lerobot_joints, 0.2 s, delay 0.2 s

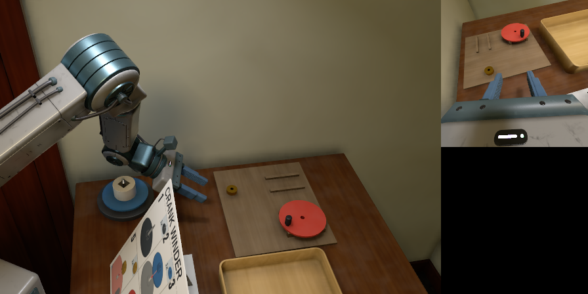R joints 35 60 29 111 -120 69 -28, 568 -266 107, 28 -77 -57, -94 -35 1, 48. Torso joints 608. Base. Camera -154 -577 924, 71 26 -65, 37 -93 3
{"j1.pos": 35.5, "j2.pos": 60.3, "j3.pos": 28.7, "j4.pos": 110.9, "j5.pos": -120.2, "j6.pos": 68.6, "j7.pos": -27.6, "grip.pos": 43, "t1.pos": 608.3, "forward.pos": 0.0, "left.pos": 0.0, "turn_left.pos": 0.0}

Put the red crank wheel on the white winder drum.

{"j1.pos": 39.9, "j2.pos": 63.3, "j3.pos": 25.3, "j4.pos": 97.4, "j5.pos": -118.3, "j6.pos": 62.8, "j7.pos": -35.5, "grip.pos": 43, "t1.pos": 608.3, "forward.pos": 0.0, "left.pos": 0.0, "turn_left.pos": 0.0}
